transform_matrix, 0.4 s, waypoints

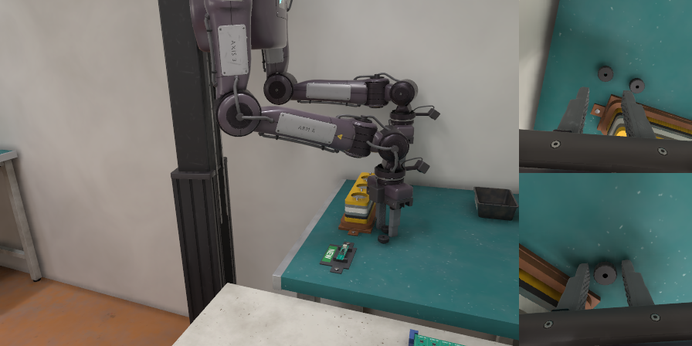R 388 -96 13, 0 0 -100, 53 -85 0, 36. L 446 164 97, 0 0 -100, 4 -100 0, 36. Base. Camera 278 -992 446, -21 93 -31, 98 20 -5
right matrix: 0.846 0.533 0.001 0.388 0.533 -0.846 0.002 -0.096 0.002 -0.001 -1.000 0.013; gripper: 0.036
left matrix: 0.999 0.043 0.001 0.446 0.043 -0.999 0.000 0.164 0.001 0.000 -1.000 0.097; gripper: 0.036
base: 0.000 0.000 0.000

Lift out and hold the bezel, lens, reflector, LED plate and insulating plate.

right matrix: 0.845 0.535 0.001 0.387 0.535 -0.845 0.002 -0.099 0.002 -0.001 -1.000 0.045
left matrix: 0.971 0.241 -0.001 0.434 0.241 -0.971 -0.001 0.149 -0.001 0.001 -1.000 0.107; gripper: 0.074
